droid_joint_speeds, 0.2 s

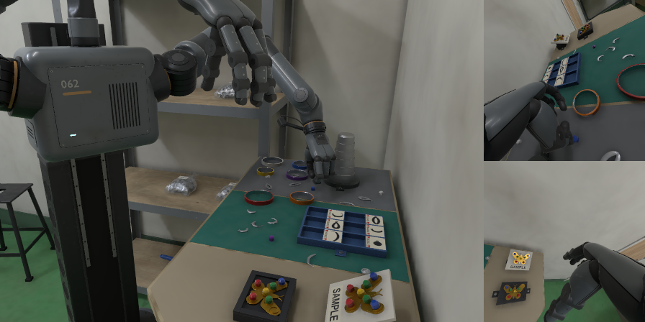R joints 101 43 -55 79 -109 95 -126, 585 17 372, 0 0 -100, 100 0 0, 96, tips 17 -13 122, 29 106 123, 6 107 125, -18 107 121. L joints 58 130 -93 124 139 -24 -53, 361 491 43, 0 0 -100, -91 41 0, 10, tips 17 -28 107, 26 -65 109, 6 -44 75, -13 -41 67. Torso joints 635. Base. Camera 972 -286 440, -73 60 -33, 63 77 1

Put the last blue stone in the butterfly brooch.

[0.00, 0.00, 0.00, 0.00, 0.00, 0.00, 0.00, 0.00, 0.000, 0.000, 0.000, 0.000, 0.000, 0.000, 0.000, 0.000, 0.000, 0.000, 0.000, 0.000, 0.03, -0.03, -0.25, -0.14, 0.16, 0.15, -0.14, 0.90, 0.000, 0.000, 0.000, 0.000, 0.000, 0.000, 0.000, 0.000, 0.000, 0.000, 0.000, 0.000, 0.000, 0.000, 0.000, 0.00]
